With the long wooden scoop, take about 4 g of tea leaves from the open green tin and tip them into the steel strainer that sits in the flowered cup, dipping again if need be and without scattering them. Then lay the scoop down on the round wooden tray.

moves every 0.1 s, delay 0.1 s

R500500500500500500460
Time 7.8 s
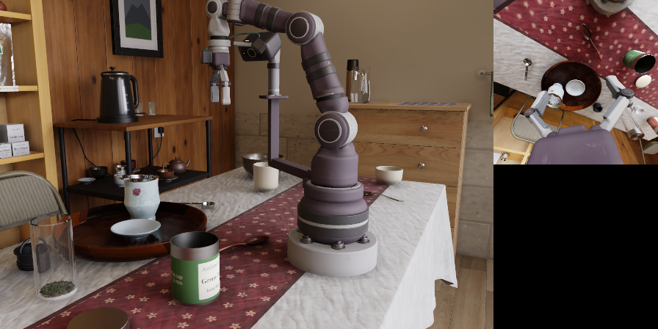C510 R486510481500600500529500404092e527475460

R500503499500500499460
R499507496500499498460
R498515492500498496460
R496524488500496494460
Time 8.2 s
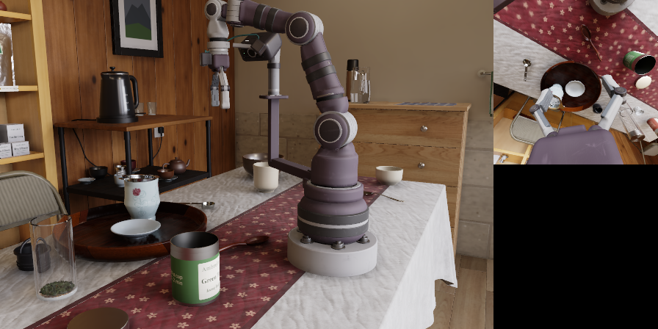C510 R486511481502600500529500404078e527475460

R495535483501495491460
R493544478502494488464
R493551475503493486500
R493555473504492485500
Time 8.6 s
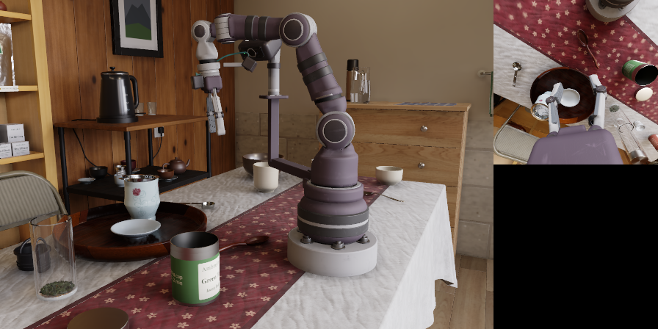C510 R484523475513599502535497406042e524476457

R494557472505492485500
R494558471506492486500
R495557471507492487500
R495556472508492487500
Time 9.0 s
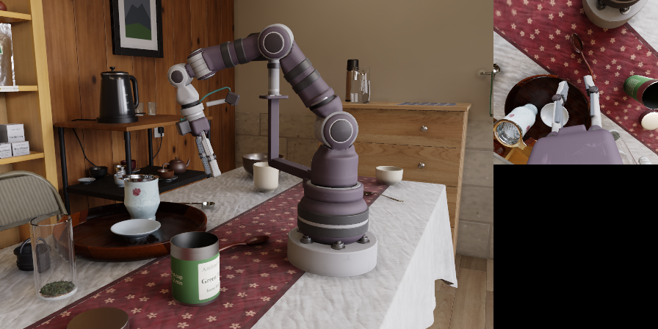C510 R482543465529595510543497410029e513481452

R496550474508492489500
R497544478507493491500
R498534483506495493500
R498524488504496495500
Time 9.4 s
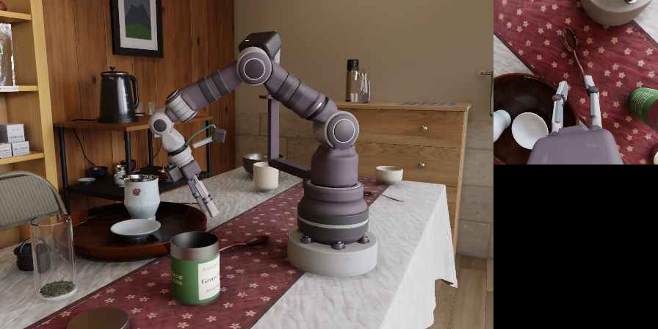C510 R481560456540589522551499414029e503492444

R499515493
R499507496501499499500
hold
hold
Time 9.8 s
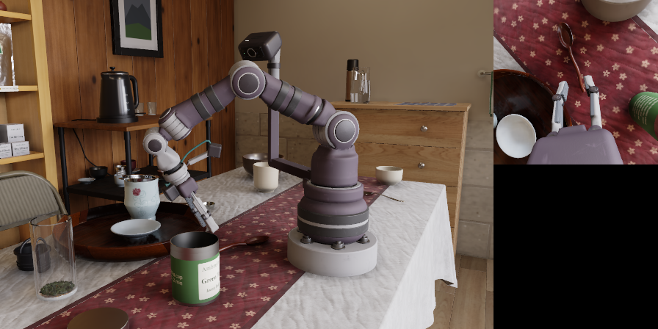C510 R480565454543587526553500415029e500498442

R500500500
hold
R501501500
R502505501
R504510501500499500500
R506518502
R508524503500498500500
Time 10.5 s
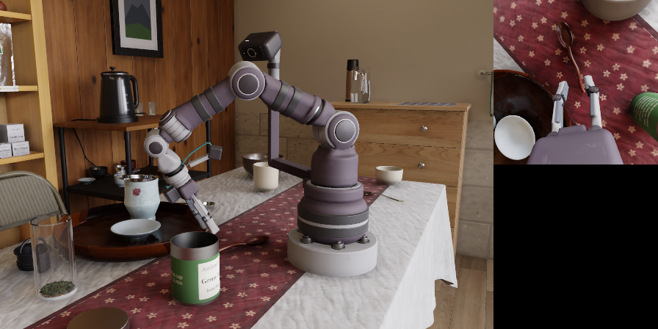C510 R481566454542587526553500415029e500498441

R507525503
R505522502
R503518502
R502514501
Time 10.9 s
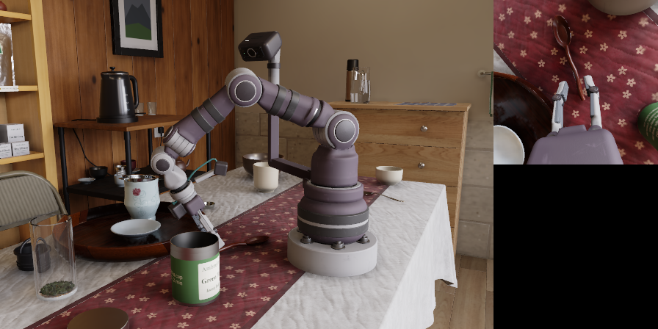C510 R483574455542587527554500416029e499501441

R501510501
R501507500
hold
hold
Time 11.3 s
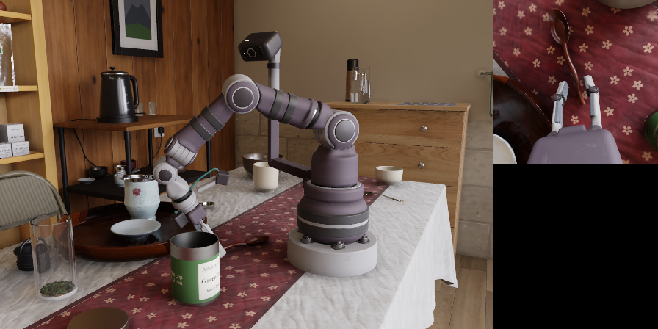C510 R484578455542587527554500416029e498504441

hold
R500500500500500500471
hold
hold
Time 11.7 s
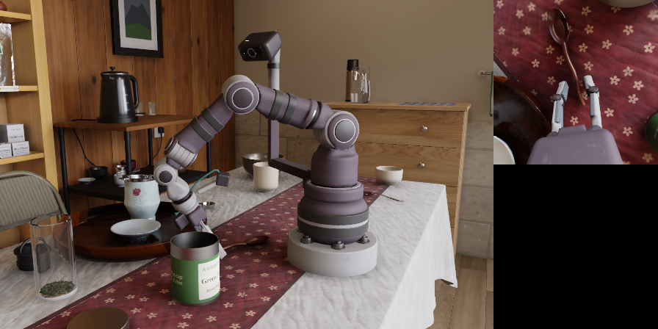C510 R484579455542587527554500416028e498504441

hold
hold
hold
hold
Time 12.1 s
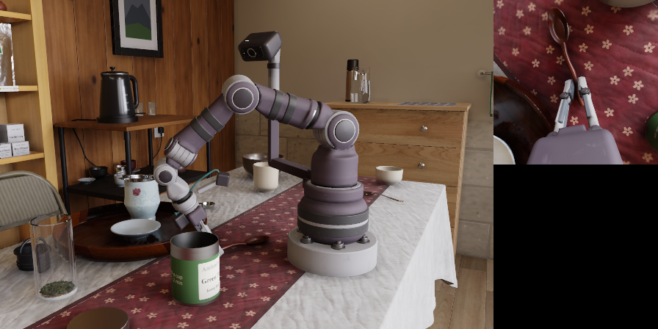C510 R484579455542587527554500416008e498504441

hold
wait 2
R500497500
R500493500
R500486500
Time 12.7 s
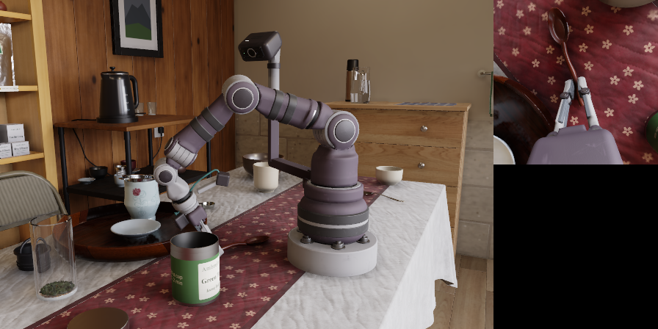C510 R484578455542587527554500416007e498504441

R500479499
R500471497499497500500
R499464493497494500500
R500459487494489500500
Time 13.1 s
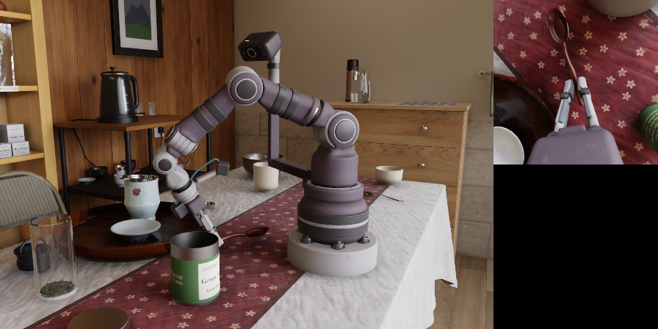C510 R484572455541587527555500416007e500499441

R500456480490485500500
R500455472487478501500
R500455465484473501500
R501456460482469502500
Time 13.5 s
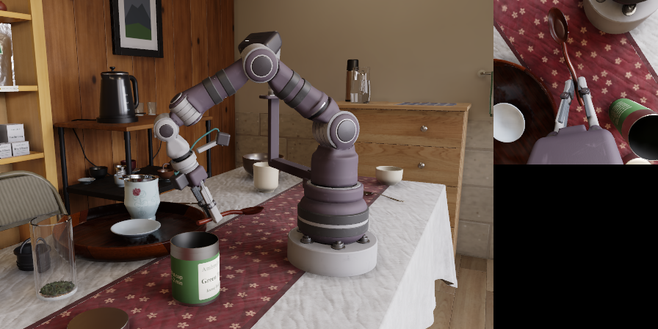C510 R484558449537590525568493427007e507489440

R502458457481466502500
R504462455481465502500
R505466454481464502500
R506471454481464502500
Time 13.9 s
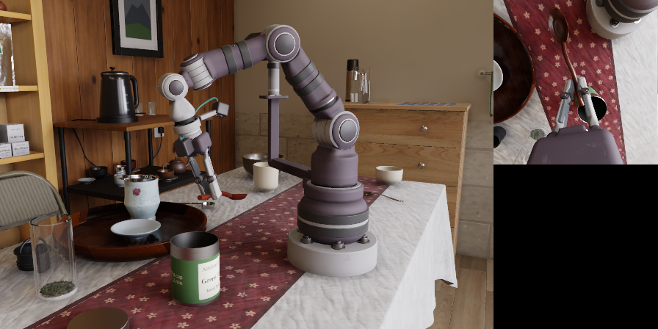C510 R484543435526595517590482460007e515482440

R508476455481464502500
R509480454481464502500
R511484454481464503500
R512488455482464503500
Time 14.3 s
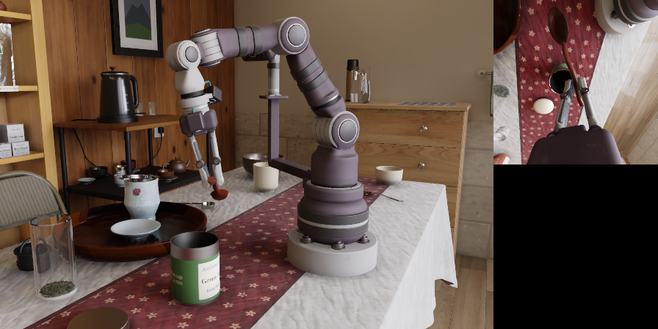C510 R487534420519598506598480504007e518480441

R513492457482466503500
R512495462484470503500
R511497469487475502500
R508498476490481502500
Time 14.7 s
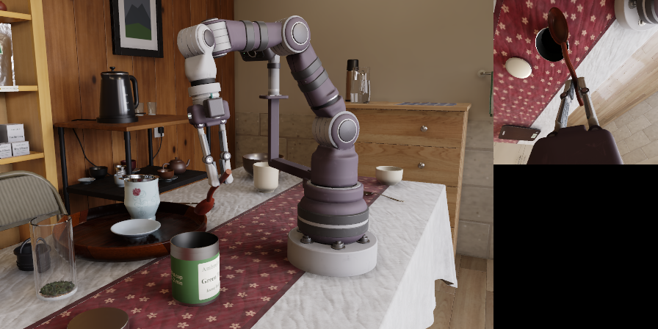C510 R491531405516598493588489545007e518480440

R506499483493487501500
R503499491496492501500
R502500496
hold
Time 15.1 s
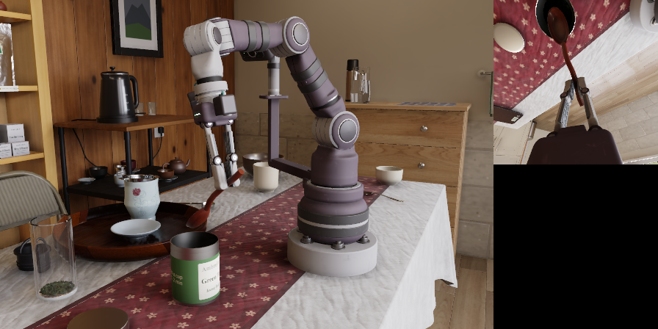C510 R494530399516598487579495561007e518480439

hold
hold
R499501501498500498500
R497503503495500496500
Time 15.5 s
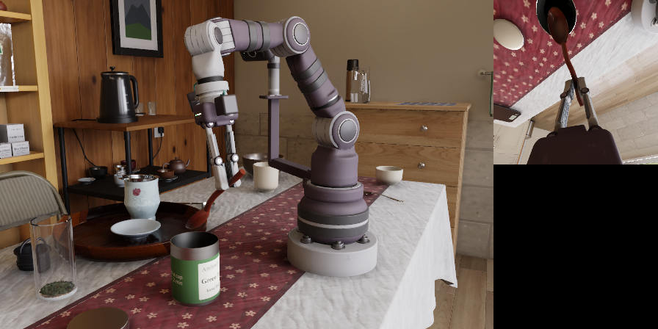C510 R494530399516598487578495563007e518480439

R495507506491500492500
R494510509488500489500
R492513511485500486500
R491515513483500486500
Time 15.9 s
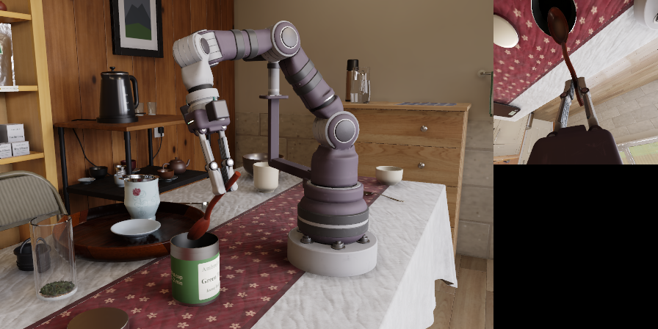C510 R492533401526594477577494563007e514482442

R489517514483500486500
R488519514483500486500
R489520514485500487500
R490520513487501489500
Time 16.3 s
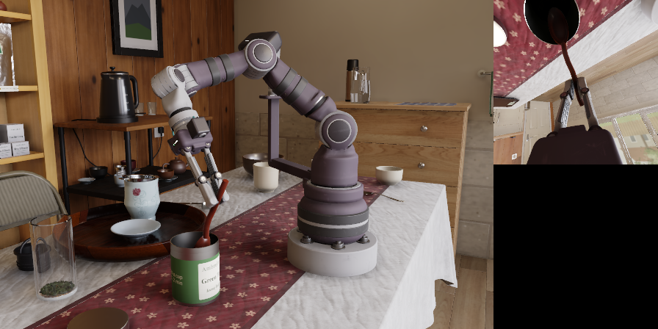C510 R489539405542581459576493565007e505489450

R492519510491501493500
R495517506495500496500
R498515502500500500500
R500512500504500503500
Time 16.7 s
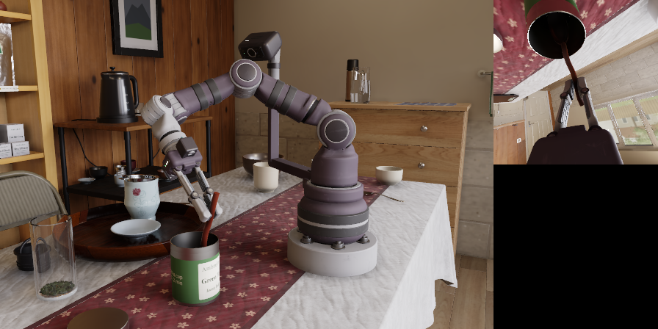C510 R486545408548573451576493565007e499497455

R501509499508500506500
R501507498510500509500
R502506498511500510500
R501506498511500510500
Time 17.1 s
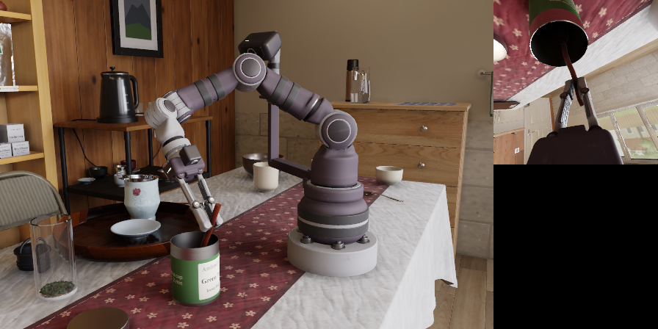C510 R486549408542580458576493564007e501494451

R501505499511500509500
R501505498510500509500
R502502497510500509500
R503499496509500508500
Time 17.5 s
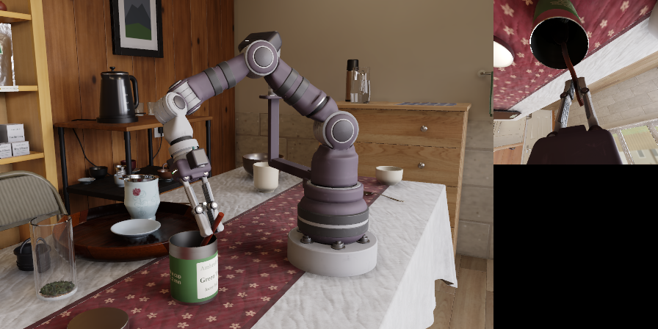C510 R487550407533589468577494563007e505489445

R505496494508500507500
R506495494508499507500
R508494493509498508500
R509494492509496509500
